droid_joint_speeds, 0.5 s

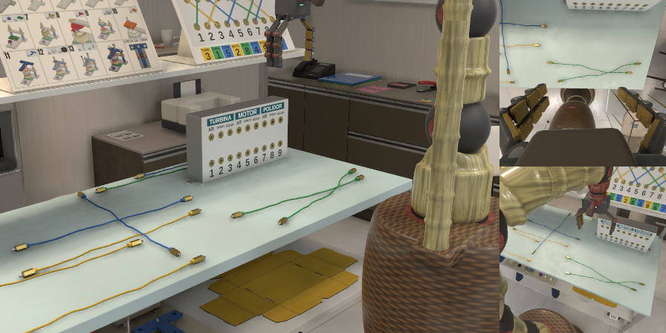R joints 11 2 13 93 0 72 -11, 535 -101 1196, 0 0 -100, 0 -100 0, 132. Torso joints 204. Base. Camera -499 1280 1467, 62 -73 -30, -76 -65 0

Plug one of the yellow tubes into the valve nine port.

[0.00, 0.00, 0.00, 0.00, 0.00, 0.00, 0.00, 0.00, -0.089, 0.000, 0.000, 0.000]
